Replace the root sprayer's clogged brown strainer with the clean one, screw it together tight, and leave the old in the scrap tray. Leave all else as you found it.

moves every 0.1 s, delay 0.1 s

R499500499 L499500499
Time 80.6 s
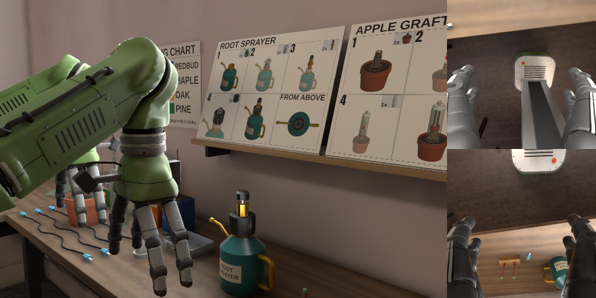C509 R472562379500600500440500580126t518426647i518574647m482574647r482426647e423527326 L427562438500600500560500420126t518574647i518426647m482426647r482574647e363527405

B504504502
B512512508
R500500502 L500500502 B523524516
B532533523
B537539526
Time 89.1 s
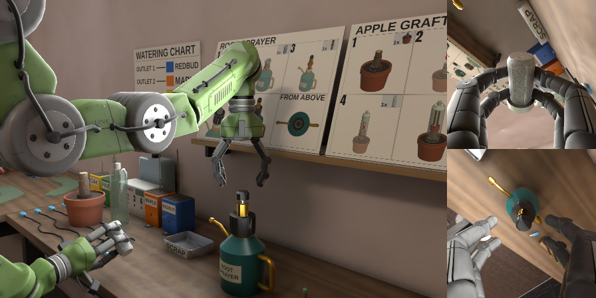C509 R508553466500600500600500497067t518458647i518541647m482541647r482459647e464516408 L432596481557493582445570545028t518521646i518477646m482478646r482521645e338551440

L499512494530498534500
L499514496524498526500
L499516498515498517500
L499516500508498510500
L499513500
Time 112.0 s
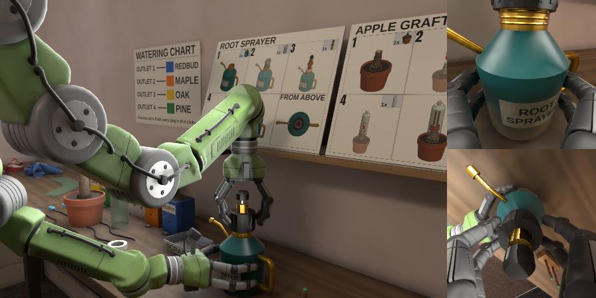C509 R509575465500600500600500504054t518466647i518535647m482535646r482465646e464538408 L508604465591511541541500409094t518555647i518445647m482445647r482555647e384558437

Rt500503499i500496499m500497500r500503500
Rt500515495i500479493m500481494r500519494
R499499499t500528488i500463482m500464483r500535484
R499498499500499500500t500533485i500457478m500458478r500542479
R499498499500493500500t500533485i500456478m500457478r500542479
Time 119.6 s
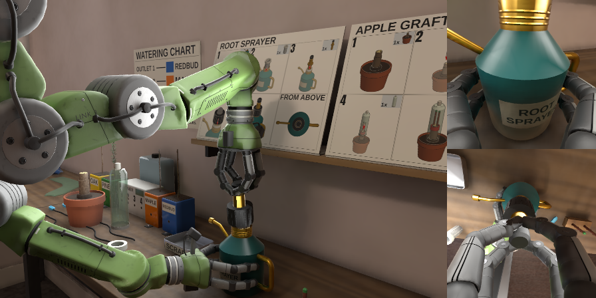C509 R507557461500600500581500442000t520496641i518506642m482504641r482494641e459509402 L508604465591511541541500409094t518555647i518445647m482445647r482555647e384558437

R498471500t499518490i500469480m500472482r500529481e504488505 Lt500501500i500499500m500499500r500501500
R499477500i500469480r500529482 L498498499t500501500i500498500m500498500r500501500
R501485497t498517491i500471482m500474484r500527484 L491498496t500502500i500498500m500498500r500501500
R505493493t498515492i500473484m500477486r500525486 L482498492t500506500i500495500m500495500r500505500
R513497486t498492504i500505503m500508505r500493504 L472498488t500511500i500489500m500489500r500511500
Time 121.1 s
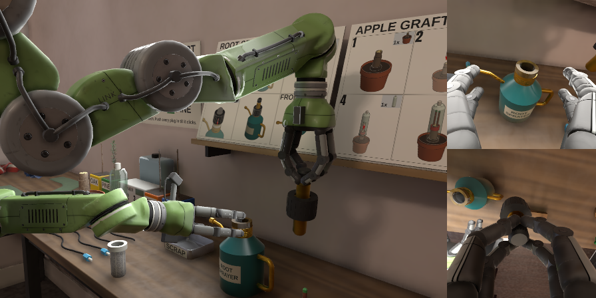C509 R539545433499600500581501442000t520492646i518506645m482505645r482492645e476499393 L496573459575531559565481427116t518566647i518434647m482434647r482566647e372554434

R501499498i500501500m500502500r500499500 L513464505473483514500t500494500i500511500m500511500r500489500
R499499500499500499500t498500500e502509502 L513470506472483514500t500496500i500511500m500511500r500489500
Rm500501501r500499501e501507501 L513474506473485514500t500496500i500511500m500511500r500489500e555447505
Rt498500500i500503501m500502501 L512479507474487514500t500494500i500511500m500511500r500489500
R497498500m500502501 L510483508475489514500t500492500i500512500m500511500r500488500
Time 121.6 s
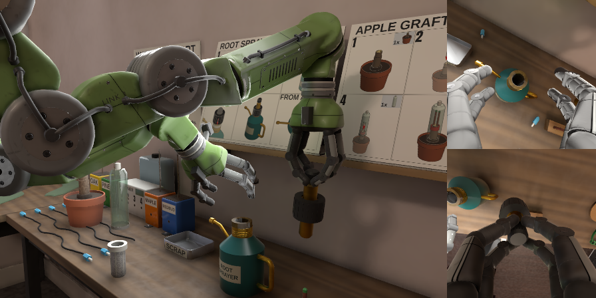C509 R541545431500600499581500442001t520490646i518507645m482508645r482491645e477501393 L503558461546573550588472461087t518554647i518451647m482451647r482549647e401536433

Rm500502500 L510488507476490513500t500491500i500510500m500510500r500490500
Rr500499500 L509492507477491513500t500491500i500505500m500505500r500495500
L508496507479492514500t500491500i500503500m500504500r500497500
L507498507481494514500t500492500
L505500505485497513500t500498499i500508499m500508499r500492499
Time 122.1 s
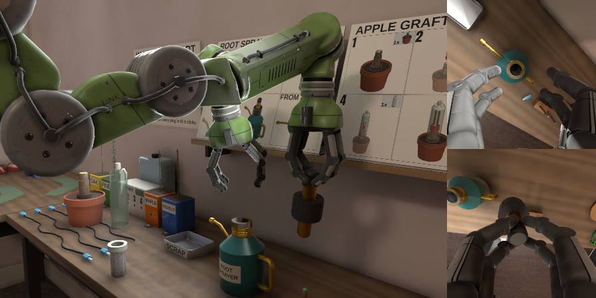C509 R541545431500600499581500442005t520489646i518510646m482510646r482491646e477501392 L508553463517597519598485488063t518542647i518463647m482462647r482537647e423513443

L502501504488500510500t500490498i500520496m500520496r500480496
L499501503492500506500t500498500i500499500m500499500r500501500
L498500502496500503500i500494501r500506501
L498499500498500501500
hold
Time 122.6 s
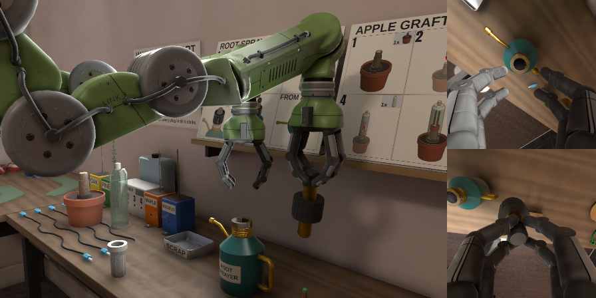C509 R541545431500600499581500442005t520489646i518510646m482510646r482491646e477501392 L510554465500600501600500492050t518534647i518469646m482469646r482531646e434501450

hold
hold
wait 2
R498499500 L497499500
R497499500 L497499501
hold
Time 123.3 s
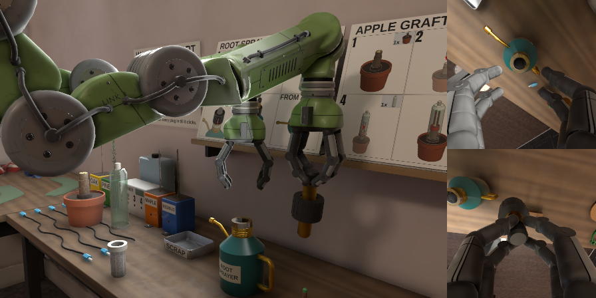C509 R541545431500600499581500442005t520489646i518510646m482510646r482491646e477501392 L510554465500600500600500492055t518535647i518464647m482464647r482536647e434501450

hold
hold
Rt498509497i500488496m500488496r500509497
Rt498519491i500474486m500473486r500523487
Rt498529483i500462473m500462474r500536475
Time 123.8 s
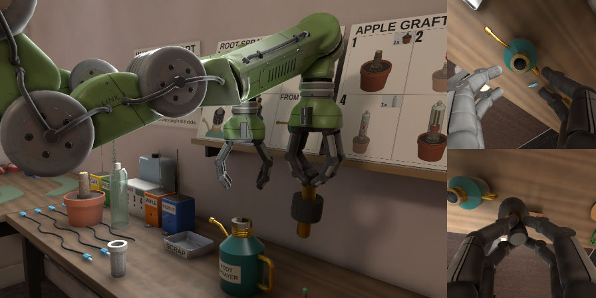C509 R541545431500600499581500442003t520490646i518508646m482509645r482492645e476501392 L509554465500600500600500492055t518535647i518464647m482464647r482536647e434501450

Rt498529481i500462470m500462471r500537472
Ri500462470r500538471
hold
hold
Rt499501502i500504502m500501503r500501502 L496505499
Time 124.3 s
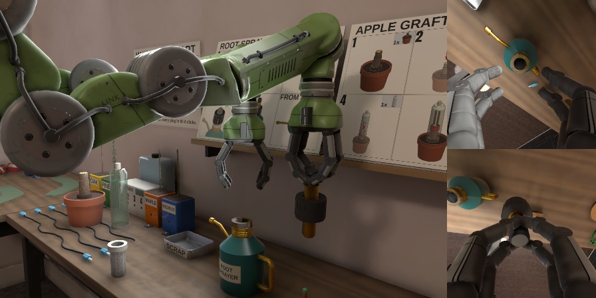C509 R541545431500600499581500442000t520495645i518504644m482503644r482494644e476501392 L509554465500600500600500492055t518535647i518464647m482464647r482536647e434501450

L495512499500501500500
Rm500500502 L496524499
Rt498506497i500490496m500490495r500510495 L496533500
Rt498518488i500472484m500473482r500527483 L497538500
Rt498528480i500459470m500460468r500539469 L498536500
